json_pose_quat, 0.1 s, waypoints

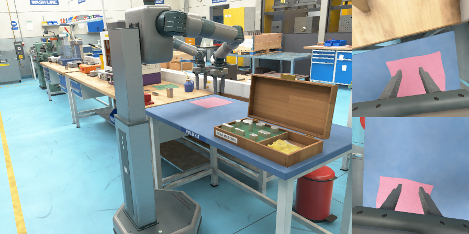R 607 96 103, -1 0 -100, -100 -4 1, 55. L 602 309 102, -1 0 -100, 100 -5 -1, 55. Base. Camera -687 -1520 566, 47 83 -30, 86 -51 -5
{"right": {"position": [0.607, 0.096, 0.103], "rotation": [0.004, 0.720, -0.694, -0.002], "gripper": 0.055}, "left": {"position": [0.602, 0.309, 0.102], "rotation": [0.003, -0.725, -0.689, 0.002], "gripper": 0.055}, "base": [0.000, 0.000, 0.000]}

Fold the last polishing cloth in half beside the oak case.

{"right": {"position": [0.620, 0.109, 0.098], "rotation": [0.000, 0.722, -0.692, 0.000]}, "left": {"position": [0.615, 0.324, 0.097], "rotation": [0.000, -0.696, -0.718, -0.001]}, "base": [0.000, 0.000, 0.001]}
